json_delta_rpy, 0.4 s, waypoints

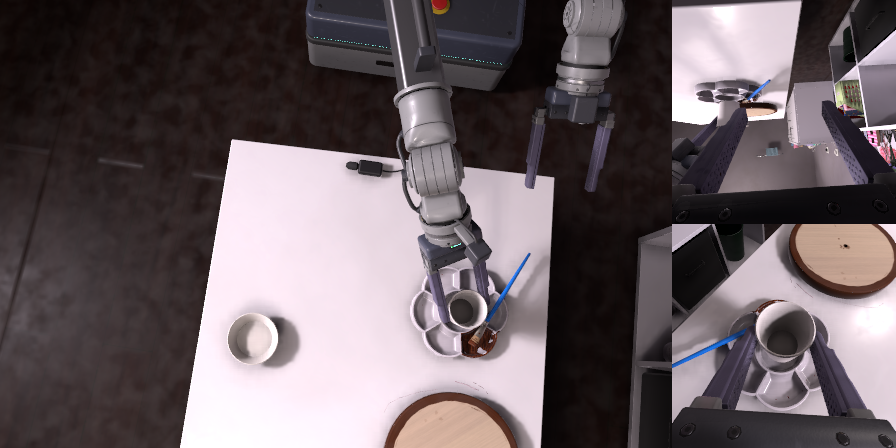R 884 118 67, 63 37 -69, 51 -86 0, 54. L 679 237 96, 82 9 -56, -10 99 0, 80. Camera 979 -62 972, -20 -3 -98, -15 99 0

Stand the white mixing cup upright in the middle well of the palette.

{"right": {"position": {"x": -0.3, "y": 0.4, "z": -0.7}, "rotation": {"roll": -0.1, "pitch": 0.2, "yaw": 0.1}, "grip": 0.65}, "left": {"position": {"x": -0.1, "y": -0.2, "z": 1.1}, "rotation": {"roll": 0.3, "pitch": 0.2, "yaw": -0.1}}}
